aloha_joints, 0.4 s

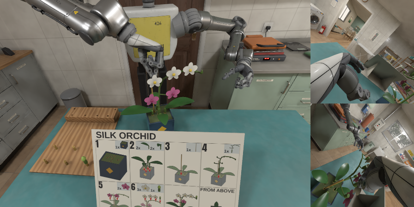R joints 118 62 -112 111 -36 28 121, 520 -15 320, 23 7 -97, -7 100 6, 0, tips 17 44 134, 18 55 135, 7 47 71, -11 45 62. L joints -44 71 12 140 55 -1 86, 423 353 200, 34 -90 -26, -93 -36 0, 61, tips 12 -12 134, 25 -90 135, 6 -89 135, -11 -44 71. Torso joints 775. Base. Camera 1025 -40 593, -78 4 -63, 8 100 -5
[-0.765, 1.239, 0.211, 2.449, 0.960, -0.019, 1.500, 0.59, 0.012, -0.012, 0.134, 0.025, -0.090, 0.135, 0.006, -0.089, 0.135, -0.011, -0.044, 0.071, 2.062, 1.076, -1.963, 1.943, -0.631, 0.490, 2.109, 0.00, 0.017, 0.044, 0.134, 0.018, 0.055, 0.135, 0.007, 0.047, 0.071, -0.011, 0.045, 0.062, 0.775, 0.000, 0.000, 0.000]

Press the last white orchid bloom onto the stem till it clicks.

[-0.766, 1.239, 0.212, 2.450, 0.959, -0.019, 1.500, 0.59, 0.013, -0.012, 0.134, 0.025, -0.090, 0.135, 0.006, -0.089, 0.135, -0.011, -0.044, 0.071, 2.058, 1.081, -1.958, 1.947, -0.630, 0.492, 2.102, 0.00, 0.018, 0.053, 0.131, 0.020, 0.046, 0.132, 0.007, 0.048, 0.070, -0.011, 0.046, 0.062, 0.775, 0.000, 0.000, 0.000]
